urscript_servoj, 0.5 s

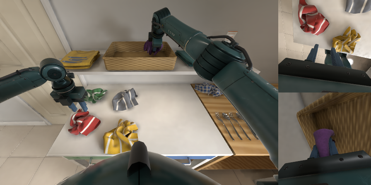R joints 96 -1 -72 24 -121 67 117, 765 -95 1218, 64 0 -77, -77 0 -64, 23. L joints 71 64 -69 117 84 -97 52, 399 278 1060, 1 0 -100, 1 -100 0, 40. Torso joints 500. Base. Head 0 43. Camera 112 0 1433, 73 0 -68, 0 -100 0
servoj([1.6814, -0.0260, -1.2637, 0.4236, -2.1126, 1.1646, 2.0411]) # right
rq_move(201) # right
servoj([1.2416, 1.1171, -1.2039, 2.0494, 1.4694, -1.6910, 0.9133]) # left
rq_move(163) # left
set_torso([0.500])
set_base([0.000, 0.000, 0.0000])
set_head([-0.0004, 0.7503])

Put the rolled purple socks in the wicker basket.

servoj([1.6547, 0.0155, -1.2743, 0.5107, -2.1261, 1.1706, 2.0980]) # right
rq_move(205) # right
set_base([0.000, 0.000, -0.0001])
set_head([0.0022, 0.7476])
